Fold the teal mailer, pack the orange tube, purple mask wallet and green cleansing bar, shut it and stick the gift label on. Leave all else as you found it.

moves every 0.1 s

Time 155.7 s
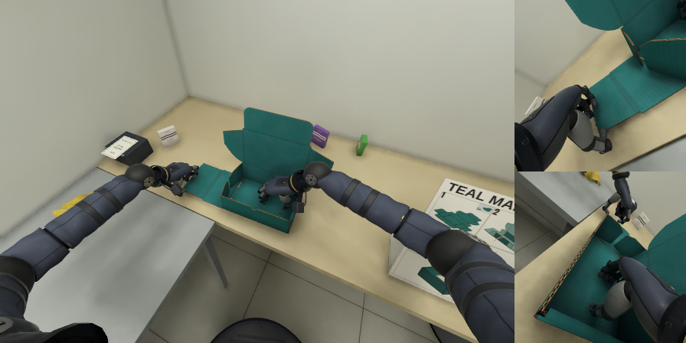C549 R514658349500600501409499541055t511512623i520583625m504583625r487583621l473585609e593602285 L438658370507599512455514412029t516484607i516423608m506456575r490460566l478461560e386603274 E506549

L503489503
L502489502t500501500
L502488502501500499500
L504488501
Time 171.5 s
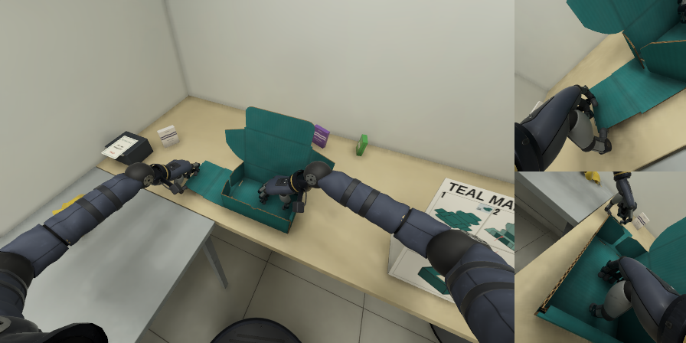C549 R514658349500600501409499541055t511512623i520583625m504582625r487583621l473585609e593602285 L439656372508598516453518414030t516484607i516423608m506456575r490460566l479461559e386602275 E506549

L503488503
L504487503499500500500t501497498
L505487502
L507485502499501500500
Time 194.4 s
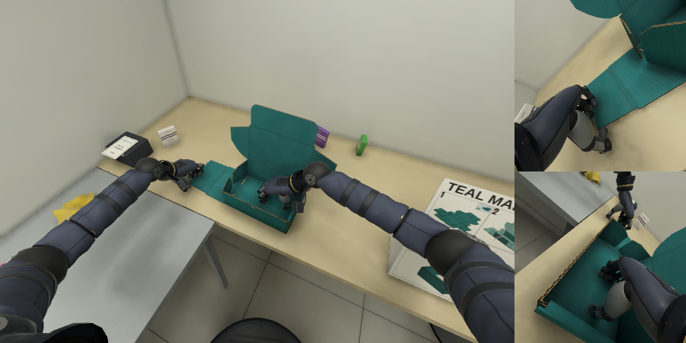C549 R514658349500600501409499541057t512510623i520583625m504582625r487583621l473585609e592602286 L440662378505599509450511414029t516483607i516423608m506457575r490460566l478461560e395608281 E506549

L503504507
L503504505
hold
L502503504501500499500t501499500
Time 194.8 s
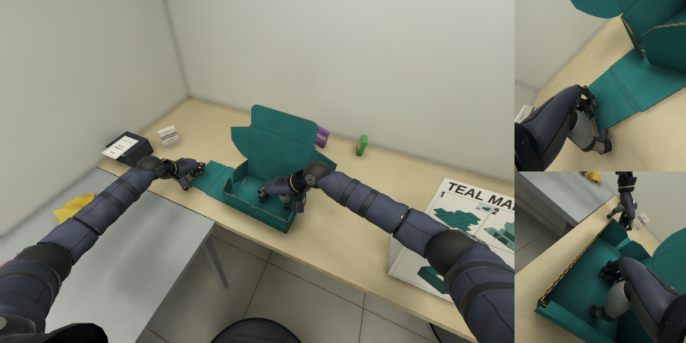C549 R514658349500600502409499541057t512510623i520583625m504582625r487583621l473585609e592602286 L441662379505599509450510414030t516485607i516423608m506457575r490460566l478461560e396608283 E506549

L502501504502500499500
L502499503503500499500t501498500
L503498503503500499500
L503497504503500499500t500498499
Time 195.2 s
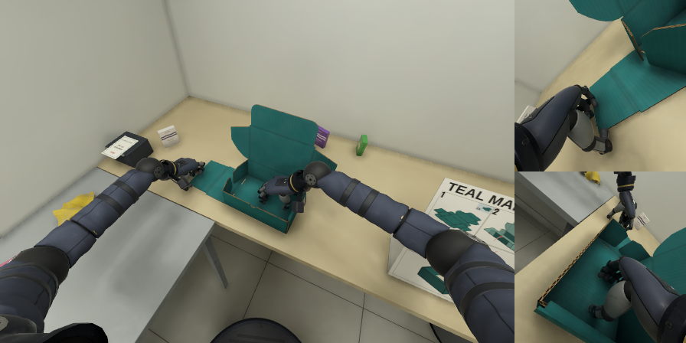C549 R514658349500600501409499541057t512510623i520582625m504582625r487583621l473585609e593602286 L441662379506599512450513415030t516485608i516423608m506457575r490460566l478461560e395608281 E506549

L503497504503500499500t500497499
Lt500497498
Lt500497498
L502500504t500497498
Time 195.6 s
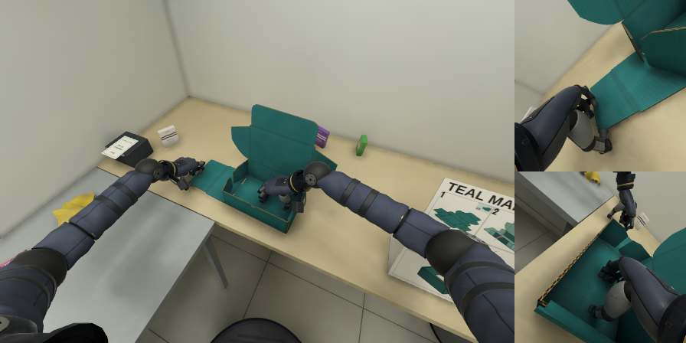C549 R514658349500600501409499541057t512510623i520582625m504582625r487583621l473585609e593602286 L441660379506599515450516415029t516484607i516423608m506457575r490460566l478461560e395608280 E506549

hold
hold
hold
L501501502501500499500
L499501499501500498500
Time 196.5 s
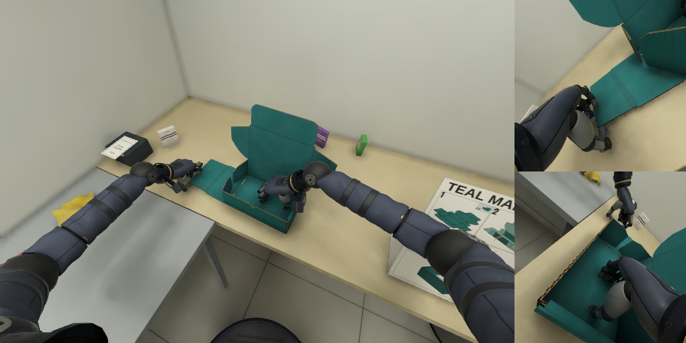C549 R514658349500600501409499541057t512510623i520583625m504582625r487583621l473585609e592602286 L440660377510598517450519416027t516481606i516423608m506457575r490460566l478461560e392608277 E506549

L501505502
L501507502
L500506502
L500504503
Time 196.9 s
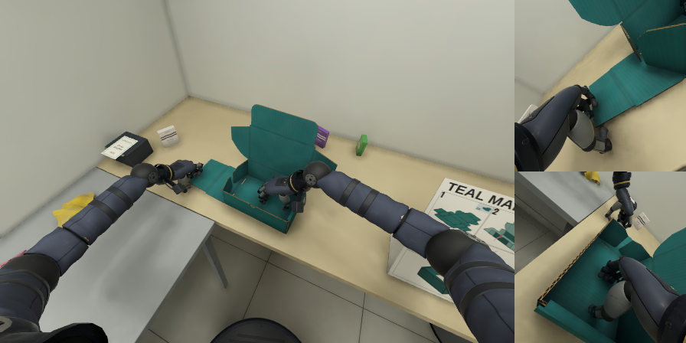C549 R514658349500600501409499541057t512510623i520583625m504582625r487583621l473585609e592602286 L440661377510598517450520416029t516483607i516423608m506457575r490460566l478461560e393608277 E506549

L502503505
L503502507
L504502508
L503502508
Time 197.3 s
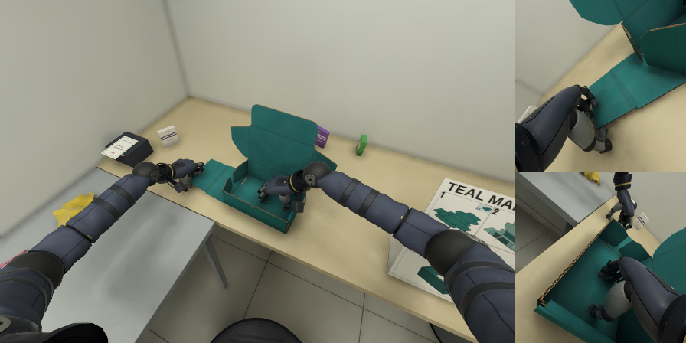C549 R514658349500600501409499541057t512510623i520583625m504582625r487583621l473585609e592602286 L441661379510598517450519416029t516483607i516423608m506457575r490460566l478461560e394608279 E506549

L502502506
hold
L502500504501500500500
L502498504502499501500
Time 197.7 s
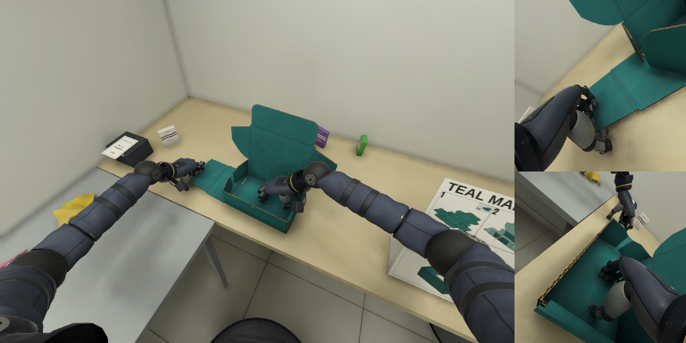C549 R514658349500600501409499541057t512510623i520583625m504582625r487583621l473585609e593602286 L441661379510598517450519416029t516484607i516423608m506457575r490460566l478461560e395609279 E506549

L502497504502499501500t499499499
L502497504502500500500
L502498504t499498499
hold
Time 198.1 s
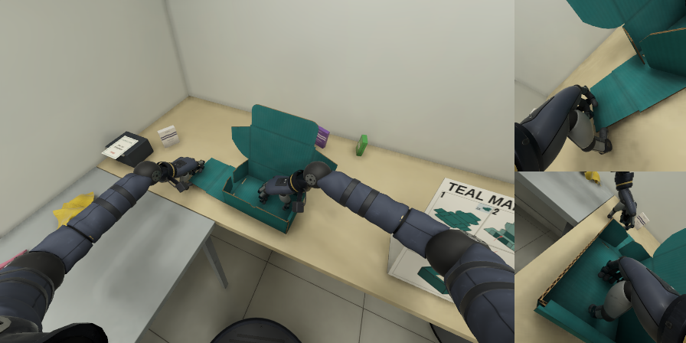C549 R514658349500600501409499541057t512510623i520583625m504582625r487583621l473585609e593602286 L442660380509598520450522416030t516484607i516423608m506457575r490460566l478461560e394609279 E506549

hold
hold
L502498504502499500500
L503494504505499500500t500498499
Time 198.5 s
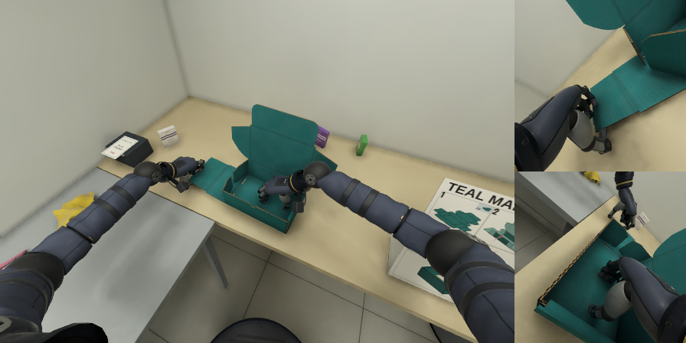C549 R514658349500600501409499541057t512510623i519583625m504582625r487583621l473585609e593602286 L442659380508597522450523416029t516484607i516423608m506457575r490460566l478461560e394609278 E506549

L504491503507500499500
L503490503508500499500
L504489503510500498500t500498499
L505488502510499498500
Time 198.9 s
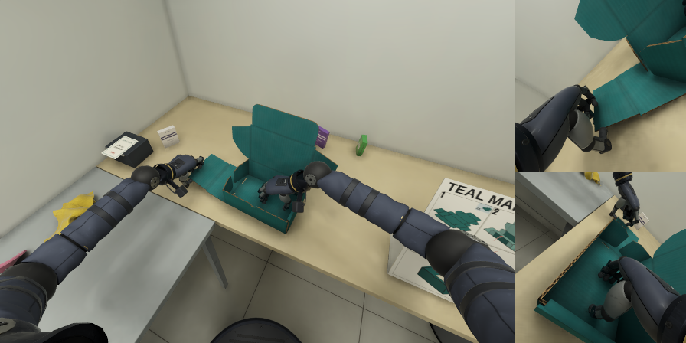C549 R514658349500600501409499541057t512510623i519583625m504582625r487583621l473585609e593602286 L443654380510593535451535420028t515483607i516423608m506457575r490460566l478461560e392610274 E506549

L506487501510499499500
L507486501510500500500
L508486501510500500500
L509485501509499500500t501499500
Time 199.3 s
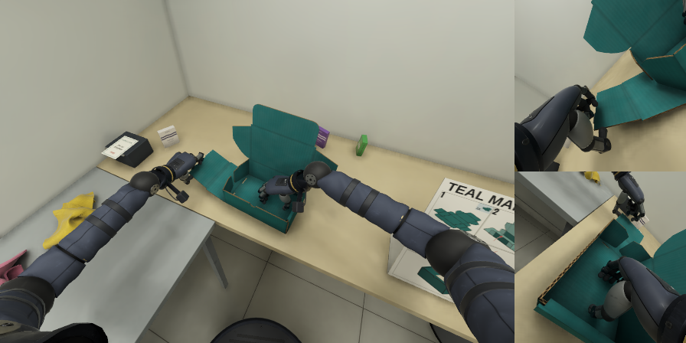C549 R514658349500600501409499541058t512510623i519582625m504582625r487583621l473585609e593602286 L444648379510588546451545425028t515483606i516423608m506457575r490460566l478461560e393613269 E506549

L511485500507499502500
L513484499506499503500t502500500
L514485499505498504500
L515485499505498505500
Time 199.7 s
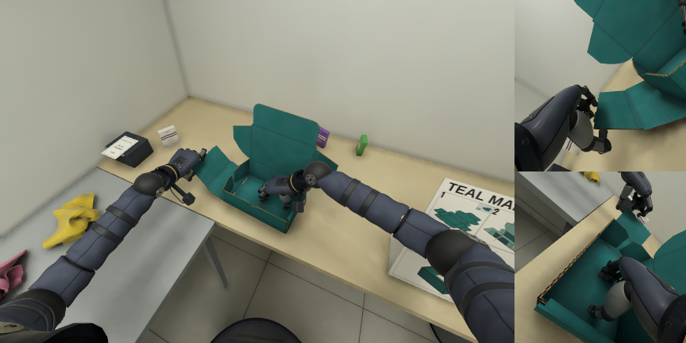C549 R514658349500600502409499541058t512509623i519582625m504582625r487583621l473585609e593602286 L449640377504583555450550429029t515484607i516423608m506457575r490460566l478461560e397618265 E506549

L516485498504498505500t503499499
L517486497504498505500
L517487497504499505500
L518488497504499505500
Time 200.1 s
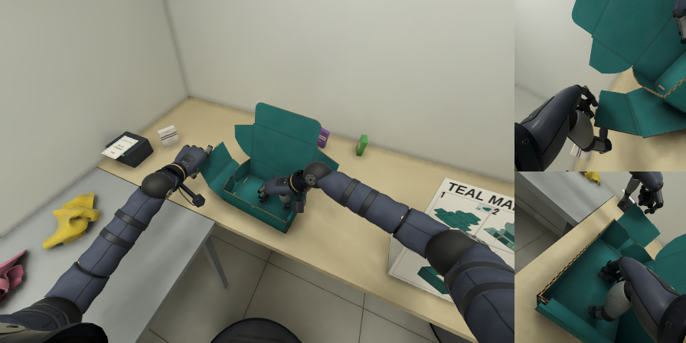C549 R514658349500600501409499541058t511509623i520583625m504582625r487583621l473585609e593602286 L453634375497580560448550431029t516483607i516423608m506457575r490460566l478461560e403622263 E506549

L519489496504498506500
L520491496504498506500
L520493495504498505500
L520494495504498505500
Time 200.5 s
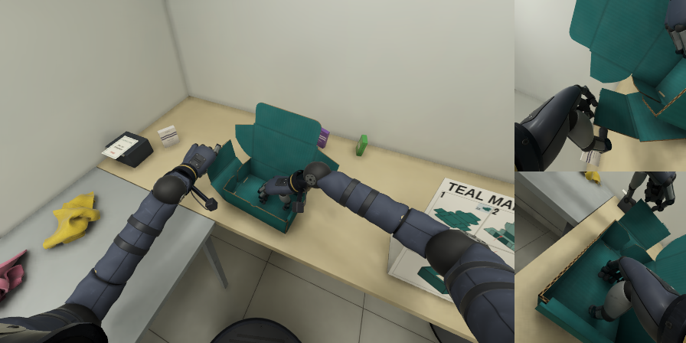C549 R514658349500600502409499541059t511509623i520583625m504582625r487583621l473585609e593602286 L461628372488575565445550433028t516483607i516423608m506457575r490460566l478461560e411627261 E506549

L520495495504498505500
L518496496503498504500
L512499500502498502500
Lt504500499
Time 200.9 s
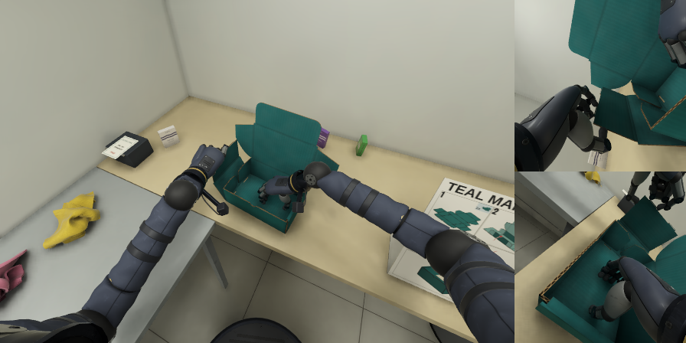C549 R514658349500600502409499541059t511509623i520583625m504582625r487583621l473585609e593602286 L465626369483571568444550434029t515483607i516423607m506457575r490460566l478461560e418630259 E506549

hold
hold
L497507508498503498500
L489510512496506495500
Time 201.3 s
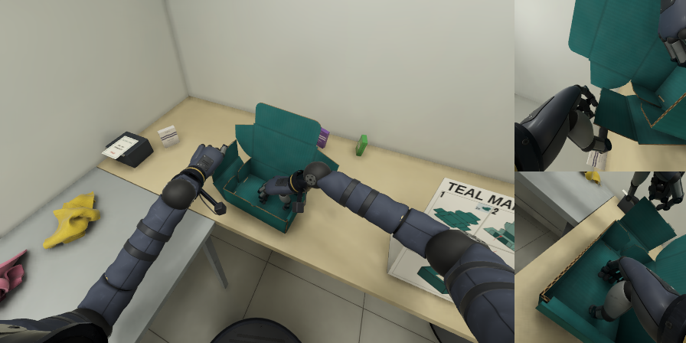C549 R514658349500600502409499541059t511509623i520583625m504583625r487583621l473585609e592602286 L464626370486572568443550435029t516483607i516423607m506457575r490460566l478461560e416629260 E506549

L483514515494506493500
L480515514494504493500t503500500
L479511508494503493500
L478507502494502494500t500496499i500504499m500500499l500500499
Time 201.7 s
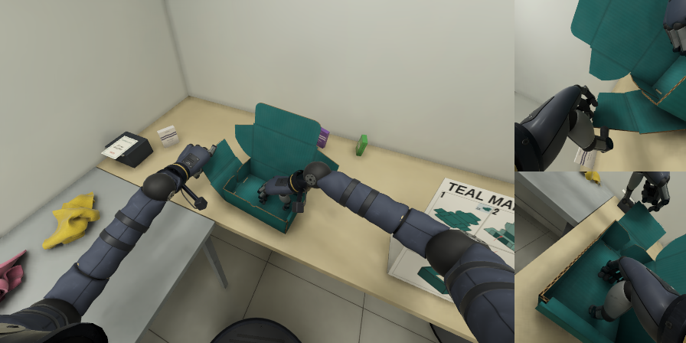C549 R514658349500600501409499541059t511509623i520583625m504582625r487583621l473585609e592602286 L456631373498579562444550434028t519483607i516423608m506457575r490460566l478461560e403622262 E506549

L478504502492501494500t499487497i502512496m500500497r500500497l501500498
L480504505488502494500t499479494i503520492l501500497
L481504510485502494500t499500501i500501501m500500501r499500500l500500501
L480505513483502493500t499503501i499500502m500500501r500500501l500500501
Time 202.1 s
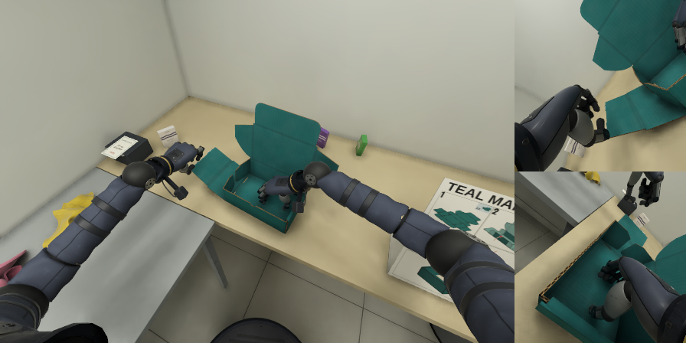C549 R514658349500600501409499541059t511509623i520583625m504582625r487583621l473585609e593602286 L447632374506588546446542427010t517471604i518435605m506457573r490460565l479461559e391613266 E506549

L480506514482503492500t499510504i498491505m500500502r500500502
L479505514482503492500
L480505514482502492500
L481506514482502492500t500504500i500496500
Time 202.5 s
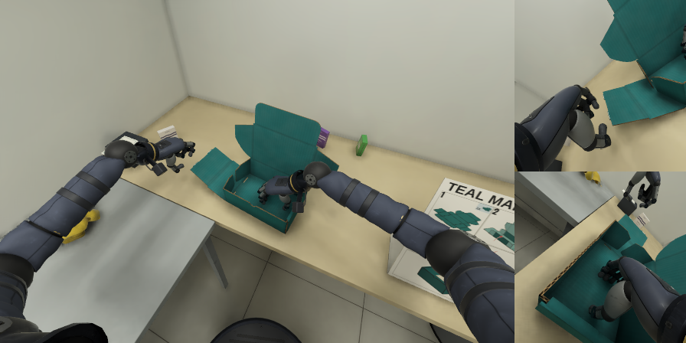C549 R514658349500600501409499541059t511509623i520583625m504582625r487583621l473585609e593602286 L438634378518596521448528420020t517477607i517429608m506457574r490460566l479461559e386602276 E506549

L483508514483502492500t498511505i498488506
L485511514485502492500t498514511i499489509
L490512511490501493500t498511510
L494512508494500495500i500495505
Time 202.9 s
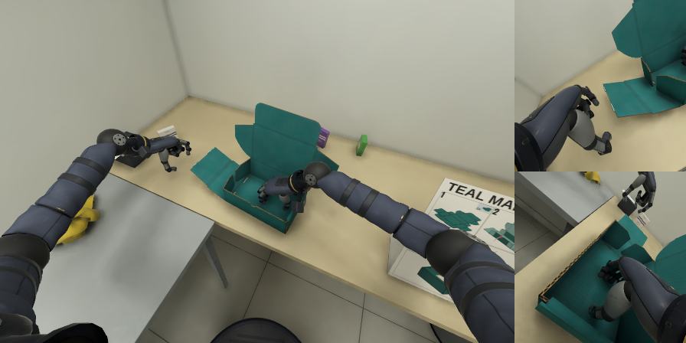C549 R514658349500600501409499541059t511509623i520583625m504582625r487583621l473585609e593602286 L433638381529596503448519416039t515491617i516417616m506457574r490460566l479461559e390600284 E506549

L497513507496499496500t498501501
L498514506496498496500t499500500
L499514506497498497500t501500500
L499512506498499497500
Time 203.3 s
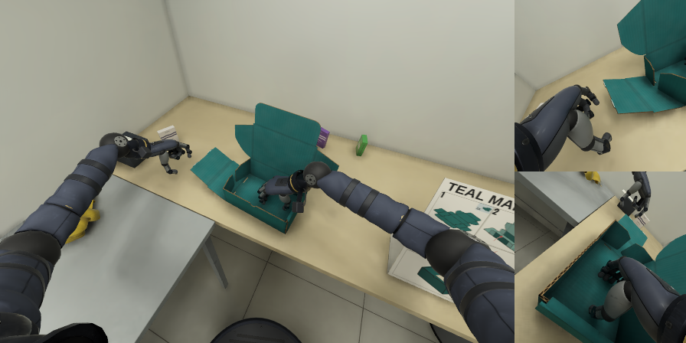C549 R514658349500600501409499541059t511509623i520583625m504582625r487583621l473585609e592602286 L432642382534594499451517415041t514491617i515414618m506457574r490460566l479461559e393602286 E506549

L499510506499499498500
L499509505499499498500
L500508504499499498500
L500507504498499499500
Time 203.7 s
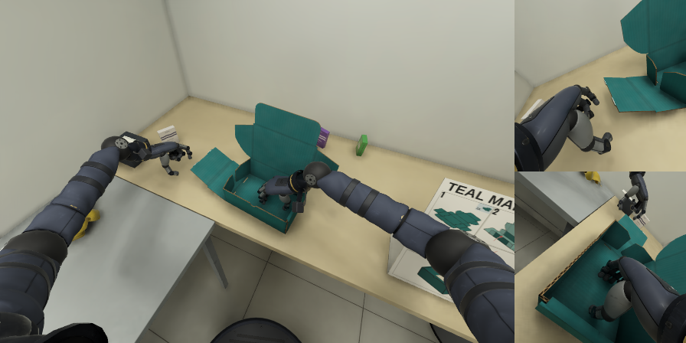C549 R514658349500600501409499541059t511509623i520583625m504582625r487583621l473585609e592602286 L432646383538593499453518414041t515492618i515414618m506457574r490460566l479461559e395603287 E506549

hold
hold
L500502502500500500500
hold
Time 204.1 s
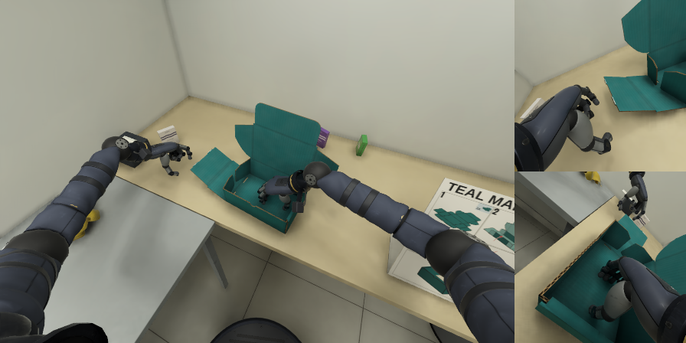C549 R514658349500600501409499541059t511509623i520583625m504582625r487583621l473585609e592602286 L432646383538593498453517414041t515492618i515414618m506457574r490460566l479461559e395603287 E506549

hold
Lt500502501i500497502m500500504r500500501
L501503503t502508505i502491506m499497521r500502512l501502505
Lt501515506i504485506m498476542r498488541l501499526
Lt499517504i505488504m498445545r497461554l497477546
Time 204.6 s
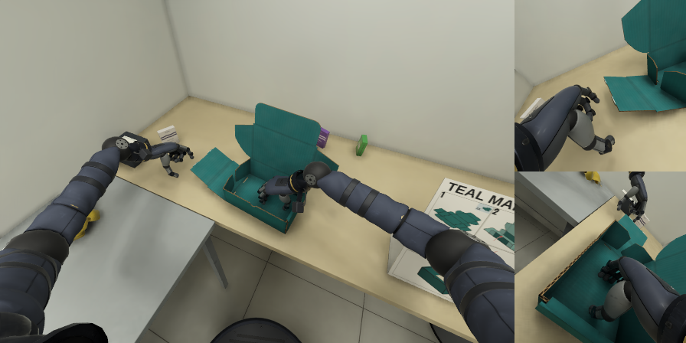C549 R514658349500600501409499541059t511509623i520583625m504582625r487583621l473585609e592602286 L432646384538593498453517414056t516500622i517404624m505454596r490462581l480464567e395603287 E506549

Li504490500m499447529r496435541l492441539
Lt500506500m500460510r499450518l491440519
Lm500482500r501473501l496461500
Lt500501500r501487498l500485495
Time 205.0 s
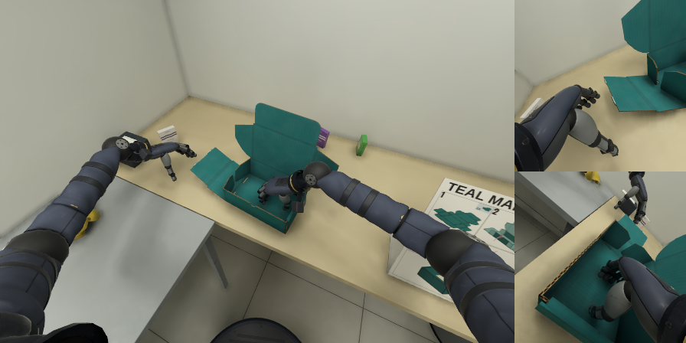C549 R514658349500600501409499541059t511509623i520583625m504582625r487583621l473585609e592602286 L432646384538593498453518414096t515511623i521395624m504399626r487403624l472407607e395603287 E506549

Ll501493496
Ll501495497
Lt500489501i500512501m500507500r500506499l500506503
Li500517501m500513500r500512500l500511505
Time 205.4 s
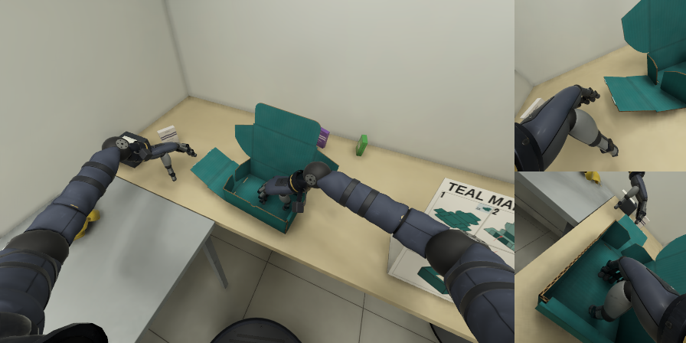C549 R514658349500600501409499541059t511509623i520583625m504582625r487583621l473585609e592602286 L432646384538593498453518414096t515510624i521397624m504395625r488395622l473400605e395603287 E506549

L500503503t500488501i500515501m500512500r500511500
L499503503t500488500i500506500m500512500r500512500l500504502
L500503503t500495500i500505500m500505500r500510500l500503501
L500504503t500495500m500505500r500504500
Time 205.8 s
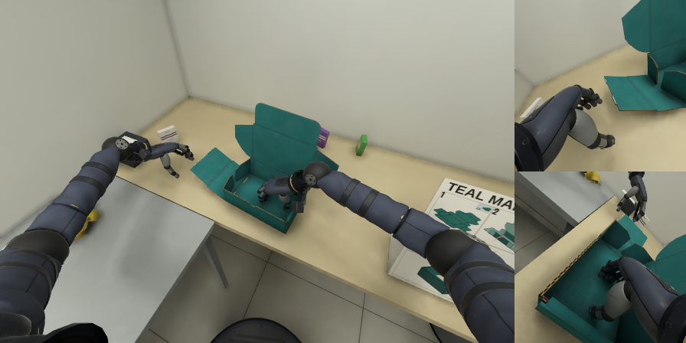C549 R514658349500600501409499541059t511509623i520583625m504582625r487583621l473585609e592602286 L432646384538593498453518414070t515496625i521411625m504409625r488409622l473410609e395603287 E506549

L500504503t500497500m500501500r500503500
L499504503t500486500i500507500m500504500
L499504503t500499500i500501500m500501500
L500505502t500501500i500499500m500502500
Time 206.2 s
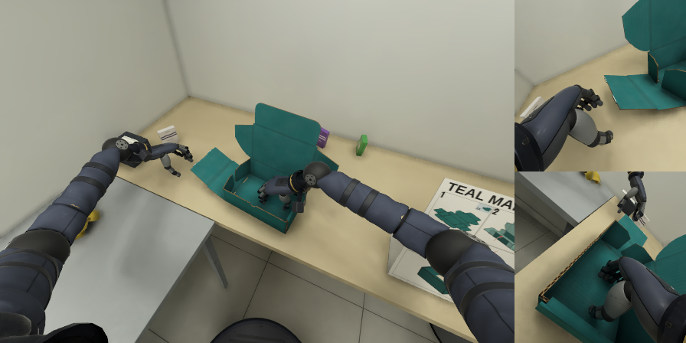C549 R514658349500600501409499541059t511509623i520583625m504582625r487583621l473585609e592602286 L431647384538593498453518414056t515487625i521418625m504413625r488413622l473413610e396603287 E506549

L500507502
L501512501
L503515499
L509515496499499500500
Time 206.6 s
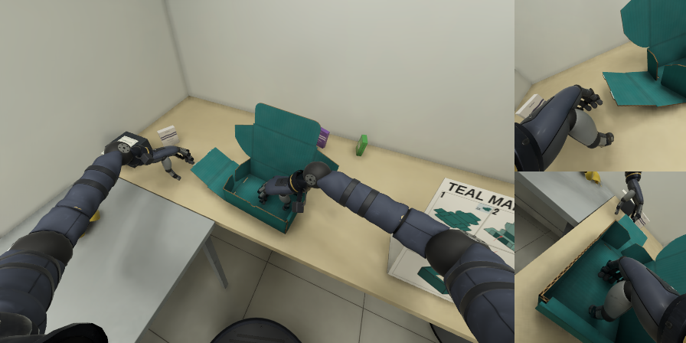C549 R514658349500600501409499541059t511509623i520583625m504582625r487583621l473585609e592602286 L432650383538593498453518414062t515491625i521415625m504414625r488413622l473413610e396604287 E506549

L515511493
L520505490500499500500
L521495489501498499500
L519482491502498499500
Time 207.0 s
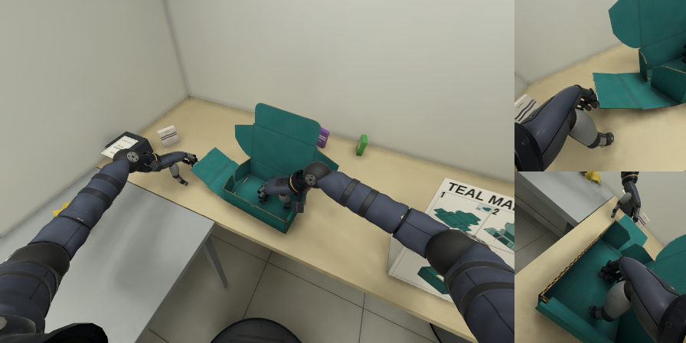C549 R514658349500600501409499541059t511509623i520583625m504582625r487583621l473585609e592602286 L439652378538592499455518413062t515491625i521415625m504414625r488413622l473413610e395607281 E506549

L518472492503499499500
L522469490505500499500
L527470487507503498500
L531474484508508499500i501499501
